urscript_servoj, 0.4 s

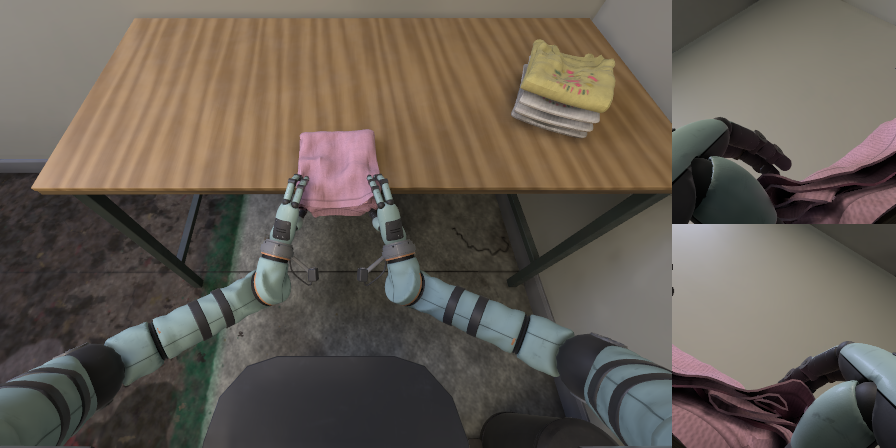R joints 26 29 -60 87 -84 -68 155, 508 -74 10, 91 31 -26, 28 0 96, 61, tips 13 3 105, 17 77 107, 4 76 105. L joints 23 26 -56 86 -89 -63 153, 508 66 11, 91 -31 -26, -28 1 -96, 55, tips 13 -7 105, 17 -74 106, 3 -74 105. Torso joints 224. Base. Head 0 52. Camera 141 0 531, 49 0 -87, 0 -100 0
servoj([0.4499, 0.5095, -1.0486, 1.5127, -1.4596, -1.1810, 2.7047]) # right
rq_move(62) # right
set_thumb([0.013, 0.003, 0.105]) # right
set_index([0.017, 0.077, 0.107]) # right
set_middle([0.004, 0.076, 0.105]) # right
servoj([0.4066, 0.4589, -0.9758, 1.5066, -1.5527, -1.1045, 2.6779]) # left
rq_move(81) # left
set_thumb([0.013, -0.007, 0.105]) # left
set_index([0.017, -0.074, 0.106]) # left
set_middle([0.003, -0.074, 0.105]) # left
set_torso([0.224])
set_base([0.000, 0.000, 0.0000])
set_head([0.0000, 0.9061])

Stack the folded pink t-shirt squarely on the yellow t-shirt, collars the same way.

servoj([0.4516, 0.5246, -1.0584, 1.5502, -1.4207, -1.1748, 2.6674]) # right
rq_move(112) # right
set_thumb([0.013, 0.012, 0.104]) # right
set_index([0.017, 0.073, 0.106]) # right
set_middle([0.004, 0.071, 0.105]) # right
servoj([0.3970, 0.4648, -0.9716, 1.5402, -1.5316, -1.0829, 2.6377]) # left
rq_move(100) # left
set_thumb([0.013, -0.009, 0.105]) # left
set_index([0.017, -0.072, 0.106]) # left
set_middle([0.003, -0.072, 0.105]) # left
set_base([0.000, 0.000, -0.0001])
set_head([-0.0019, 0.9061])
